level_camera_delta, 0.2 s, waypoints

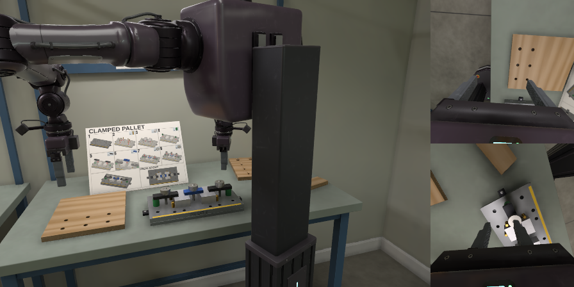R 27 376 1056, -1 100 1, -11 1 -99, 46. L -439 299 779, 0 100 0, -25 0 97, 102. Base. Camera 525, -1 27 96, 100 2 0

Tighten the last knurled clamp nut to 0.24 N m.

R525476534499500500524 L501499500500500500500 B500500500
